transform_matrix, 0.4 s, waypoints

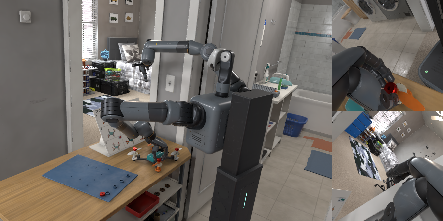R 685 -26 470, 24 -36 -90, 86 -36 37, 96, tips 17 -13 122, 29 106 123, 6 107 125, -18 107 121. L 312 121 87, 3 1 -100, 33 94 2, 19, tips 17 -28 123, 25 -64 125, 6 -64 124, -13 -40 66. Base. Camera -689 1024 828, 70 -64 -32, -65 -75 8
right matrix: 0.452 0.859 0.240 0.685 0.864 -0.355 -0.356 -0.026 -0.221 0.368 -0.903 0.470; gripper: 0.096; thumb: 0.017 -0.013 0.122; index: 0.029 0.106 0.123; middle: 0.006 0.107 0.125; ring: -0.018 0.107 0.121
left matrix: -0.943 0.332 0.031 0.312 0.332 0.943 0.006 0.121 -0.027 0.016 -1.000 0.087; gripper: 0.019; thumb: 0.017 -0.028 0.123; index: 0.025 -0.064 0.125; middle: 0.006 -0.064 0.124; ring: -0.013 -0.040 0.066
base: 0.000 0.000 0.000

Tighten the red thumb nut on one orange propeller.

right matrix: 0.452 0.859 0.240 0.685 0.864 -0.355 -0.356 -0.026 -0.220 0.368 -0.903 0.470; index: 0.029 0.106 0.124
left matrix: -0.791 0.611 0.028 0.312 0.611 0.791 0.004 0.121 -0.020 0.021 -1.000 0.086; gripper: 0.001; thumb: 0.020 -0.053 0.114; index: 0.024 -0.050 0.120; middle: 0.006 -0.054 0.120; ring: -0.013 -0.040 0.061
